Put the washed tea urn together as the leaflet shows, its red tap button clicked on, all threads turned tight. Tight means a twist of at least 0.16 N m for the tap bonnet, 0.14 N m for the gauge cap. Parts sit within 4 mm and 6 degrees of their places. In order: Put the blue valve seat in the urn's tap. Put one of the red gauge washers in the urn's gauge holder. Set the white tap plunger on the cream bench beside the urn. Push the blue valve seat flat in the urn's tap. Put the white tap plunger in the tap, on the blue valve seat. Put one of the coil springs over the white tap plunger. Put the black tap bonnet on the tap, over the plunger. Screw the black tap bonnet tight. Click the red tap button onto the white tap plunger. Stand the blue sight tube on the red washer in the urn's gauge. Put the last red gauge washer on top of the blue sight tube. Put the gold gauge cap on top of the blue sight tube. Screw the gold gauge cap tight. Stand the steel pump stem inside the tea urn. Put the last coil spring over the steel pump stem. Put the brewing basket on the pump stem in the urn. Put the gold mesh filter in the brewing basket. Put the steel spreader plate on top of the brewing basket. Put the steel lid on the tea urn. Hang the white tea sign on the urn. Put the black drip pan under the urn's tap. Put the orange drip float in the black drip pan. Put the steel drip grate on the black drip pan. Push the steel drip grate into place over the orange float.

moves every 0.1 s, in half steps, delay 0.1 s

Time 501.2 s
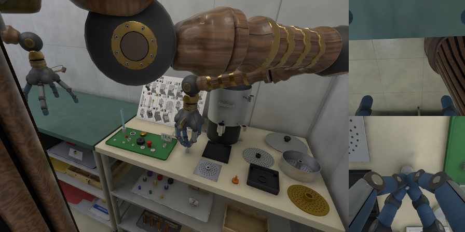C528 R520623415501600500464500593001t500490678i511500678m500511679r490500679e593512353 L349590451500600501594500533195t500610679i610500679m500390679r390500679e272476395

Rr518501489
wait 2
R503476497
R505452498e507464490
R520436498502500501500e508448477 Le500502504
R538428497504500500500e508442462
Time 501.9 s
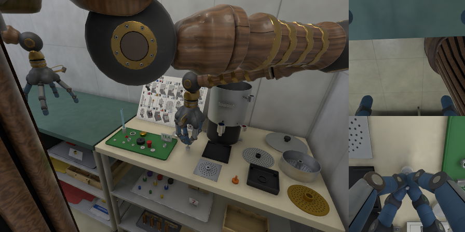C528 R522616415500600501464499593001t500490678i511500678m500511679r490500679e594505350 L349590451500600501594500533195t500610679i610500679m500390679r390500679e272476395

R554426495505500498500e514438443
R563428496505498498500
R566428498507500499500
R566428498508500497500
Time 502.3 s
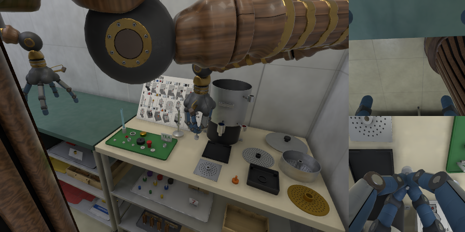C528 R534600415502600505463496593001t500490678i511500678m500511679r490500679e597492335 L349590451500600501594500533195t500610679i610500679m500390679r390500679e272476395

R566426498506500496500e499444436
R564428497506500496500e495448441
R559432499506500496500e495460446
R553440499505500498500e494466454
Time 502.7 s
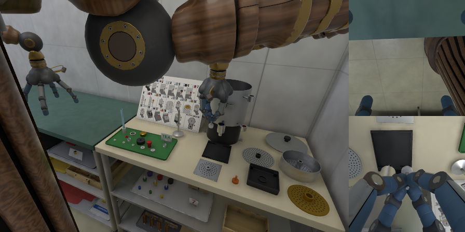C528 R548584415504599510463492593001t500490678i511500678m500511679r490500679e596481321 L349590451500600501594500533195t500610679i610500679m500390679r390500679e272476395

R540464498
R529490497503500499500i483501490m501482489r517500490
R516516498
R505530498
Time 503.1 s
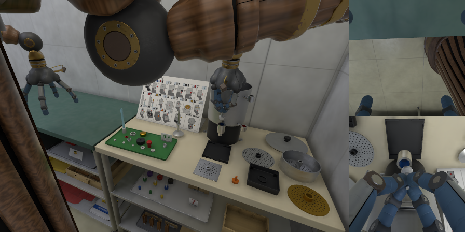C528 R556578415505599513463490592001t500490678i511500678m500511679r490500679e596480315 L349590451500600501594500533195t500610679i610500679m500390679r390500679e272476395

R499522497501500498500
R499508497
hold
hold
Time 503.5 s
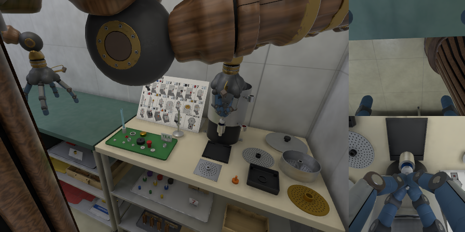C528 R557582416505599513463490592001t500490679i511500678m500511679r490500679e596482316 L349590451500600501594500533195t500610679i610500679m500390679r390500679e272476395

hold
hold
R499514497
R499530497e503518514
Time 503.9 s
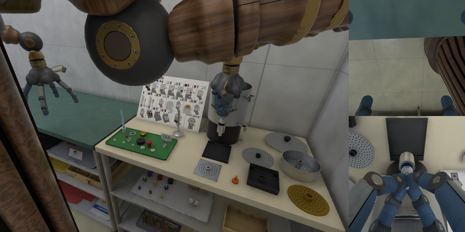C528 R557583415506599513463490592001t500490679i511500678m500511679r490500679e596483316 L349590451500600501594500533195t500610679i610500679m500390679r390500679e272476395

R501534498e503518512
R499530497e502516510
R498518499e503514508
R499504497
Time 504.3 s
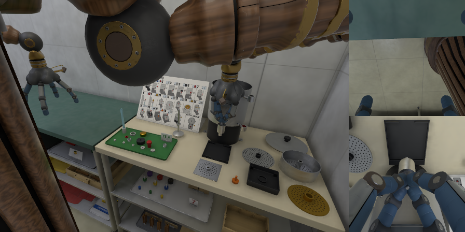C528 R557590416505599513463490592001t500490679i511500678m500511679r490500679e597486318 L349590451500600501594500533195t500610679i610500679m500390679r390500679e272476395

hold
hold
hold
hold
Rt500506496i491500495m500490494r509500495
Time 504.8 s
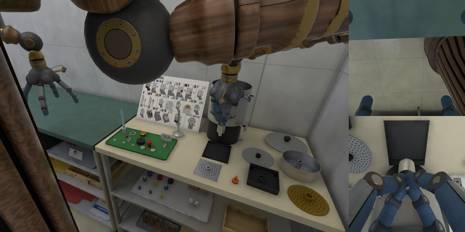C528 R557590415506599513463490592002t500490679i511500679m500511679r490500679e597486318 L349590451500600501594500533195t500610679i610500679m500390679r390500679e272476395

Rt500499500i499500500m500499500r501500500
Ri501500500m500501500r499500500
Rt500499500i502500500m500502500r498500500
Rt500499499i502500499m500502499r498500499
Rt500498499i502500499m500503499r498500499
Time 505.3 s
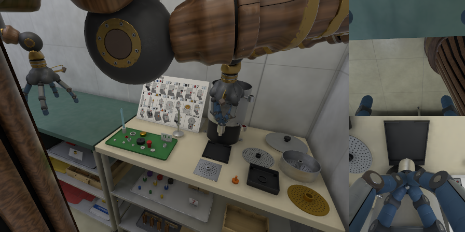C528 R557590415506599513463490592006t500488679i513500679m500513679r487499679e597486318 L349590451500600501594500533195t500610679i610500679m500390679r390500679e272476395

Rt500493500i506500500m500506500r494500500
Ri505500500m500505500
hold
Rt500499500
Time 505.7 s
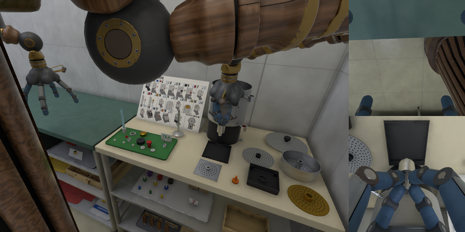C528 R557590415506599513463490592018t500481679i518500678m500518679r482499679e597486318 L349590451500600501594500533195t500610679i610500679m500390679r390500679e272476395

hold
hold
R498476495t500494500i506500500m500506500r494501499
R494456493t500493500i507500500m500507500r493501499
R485458494r493500500
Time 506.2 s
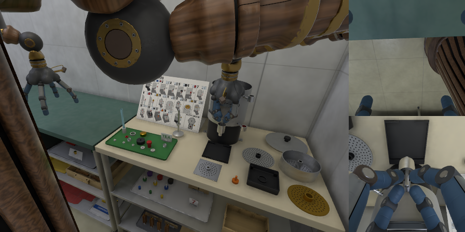C528 R556585415506599513463490592026t500477679i522500678m500522678r478500678e596483317 L349590451500600501594500533195t500610679i610500679m500390679r390500679e272476396

R474474495r496500501
R455504503497498501500e499500537
R440534509497494501500e500516561
R425548511497492501500e501530574
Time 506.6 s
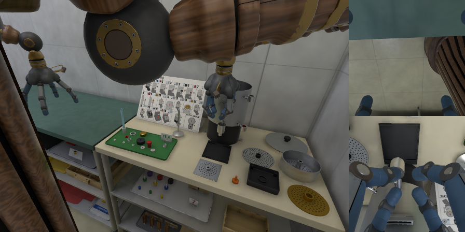C528 R547585416505599512461491592032t500474679i525500678m500526679r474500679e596483324 L349590451500600501594500533195t500610679i610500679m500390679r390500679e272477395

R416552512497494503500e499540584
R411554510497494503500e494546591
R412554508497492503500e491548587
R414552509497492503500e483552591
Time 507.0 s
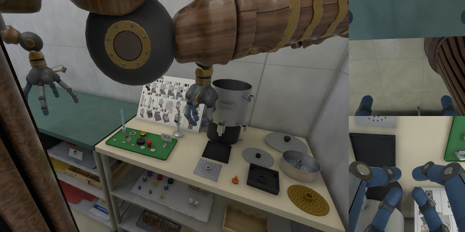C528 R527598418503600509456493590032t500474679i525500678m500526679r474500679e595492343 L349590451500600501594500533195t500610679i610500679m500390679r390500679e272476395

R415552511497494501500e481554590
R415554511499494502500e472558590
R414554509498492504500e467558586
R414554509497492503500e464560583
